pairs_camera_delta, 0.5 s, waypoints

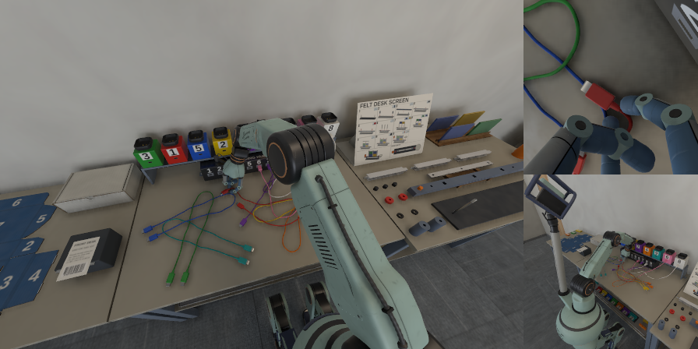R -149 62 778, -33 78 53, 75 -13 65, 27, tips 0 28 102, 12 13 146, -17 10 147. Base. Camera 644, 0 -66 -75

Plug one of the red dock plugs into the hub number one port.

position x=-1 y=+4 z=+3 rotation rx=-0.3 ry=-0.6 rz=-1.0 grip=-2 thumb thumb_x=+0 thumb_y=+0 thumb_z=+0 index index_x=+4 index_y=-4 index_z=+1 middle middle_x=+3 middle_y=+0 middle_z=+0 | base forward=+0 left=+0 turn_left=+0.0
